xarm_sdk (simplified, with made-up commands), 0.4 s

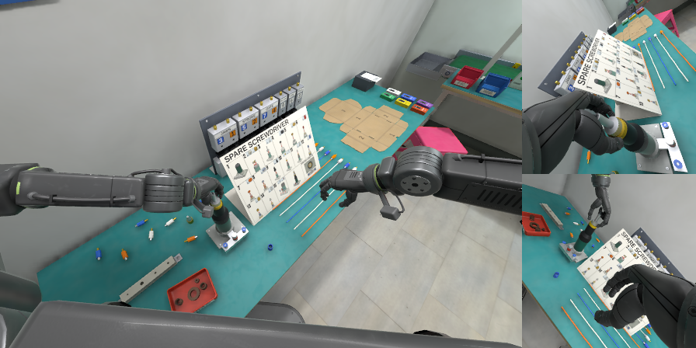R 402 -167 257, 0 0 -100, 50 87 0, 31, tips 13 18 105, 20 61 105, 5 61 105, -8 34 56, -18 33 50. L 395 160 216, -3 -4 -100, -97 24 2, 33, tips 12 -17 105, 20 -62 105, 6 -62 105, -8 -34 55, -18 -33 50. Base. Head 4 52. Camera 127 6 702, 61 5 -79, 8 -100 0
right.set_servo_cartesian([401.5, -166.9, 256.9, -180.0, 0.1, 150.1])
right.set_gripper_position(326)
right.move_thumb(12.8, 17.6, 104.6)
right.move_index(19.8, 61.1, 105.1)
right.move_middle(5.4, 61.1, 105.3)
right.move_ring(-8.3, 33.9, 55.8)
right.move_little(-18.0, 32.8, 50.3)
left.set_servo_cartesian([395.1, 160.0, 216.0, 178.9, -2.4, -103.9])
left.set_gripper_position(344)
left.move_thumb(12.2, -16.6, 104.7)
left.move_index(20.2, -61.6, 105.3)
left.move_middle(5.7, -61.9, 105.1)
left.move_ring(-8.4, -33.8, 55.5)
left.move_little(-18.2, -32.8, 49.9)
base.move(0.0, 0.0, 0.0)
head.move(4.3, 52.0)

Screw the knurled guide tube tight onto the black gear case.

right.set_servo_cartesian([402.3, -167.1, 256.5, -180.0, 0.1, 150.1])
right.set_gripper_position(322)
right.move_thumb(13.0, 17.5, 104.6)
right.move_index(19.7, 61.2, 105.1)
right.move_middle(5.3, 61.4, 105.3)
right.move_little(-17.8, 32.8, 50.4)
left.set_servo_cartesian([396.4, 151.2, 217.3, 179.7, -3.9, -72.8])
left.set_gripper_position(339)
left.move_thumb(12.3, -16.9, 104.0)
left.move_index(19.9, -62.0, 105.7)
left.move_middle(5.6, -61.7, 105.1)
left.move_ring(-8.4, -33.9, 55.0)
left.move_little(-18.0, -32.9, 49.9)
base.move(0.0, 0.1, 0.0)
head.move(4.4, 52.0)
